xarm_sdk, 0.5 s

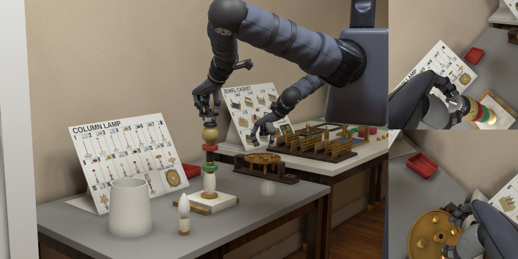R 448 -295 134, 0 0 -100, 99 -16 0, 44, tips 15 17 125, 24 76 126, 6 76 125, -10 41 66, -21 39 59. L 484 122 299, -1 0 -100, -88 48 1, 25, tips 14 -27 124, 23 -67 125, 6 -66 125, -10 -43 56, -22 -41 51. Base. Camera -208 1562 560, 45 -87 -19, -89 -46 0
right.set_servo_cartesian([448.3, -295.3, 133.8, -180.0, 0.0, 80.7])
right.set_gripper_position(389)
right.move_thumb(15.2, 17.1, 124.7)
right.move_index(24.1, 75.9, 125.5)
right.move_middle(5.8, 76.0, 125.2)
right.move_ring(-9.6, 40.5, 65.6)
right.move_little(-21.4, 39.4, 59.2)
left.set_servo_cartesian([484.3, 121.8, 299.2, 179.7, -0.5, -118.7])
left.set_gripper_position(220)
left.move_thumb(13.6, -26.5, 123.6)
left.move_index(23.4, -66.9, 125.2)
left.move_middle(6.0, -65.8, 124.7)
left.move_ring(-9.9, -43.2, 55.7)
left.move_little(-21.6, -41.3, 51.1)
base.move(0.0, 0.0, 0.0)

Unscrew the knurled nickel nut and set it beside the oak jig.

right.set_servo_cartesian([448.0, -295.8, 133.4, -180.0, -0.1, 80.8])
right.set_gripper_position(392)
right.move_thumb(15.2, 17.1, 124.8)
right.move_index(24.1, 76.0, 125.5)
right.move_middle(5.8, 76.1, 125.2)
right.move_ring(-9.7, 40.2, 66.2)
right.move_little(-21.3, 39.6, 58.7)
left.set_servo_cartesian([484.5, 120.2, 300.3, 179.9, -0.1, -59.9])
left.set_gripper_position(88)
left.move_thumb(17.5, -43.1, 119.8)
left.move_index(21.9, -56.9, 122.5)
left.move_middle(6.0, -59.1, 122.5)
left.move_ring(-10.1, -43.6, 55.4)
left.move_little(-21.0, -40.9, 51.4)
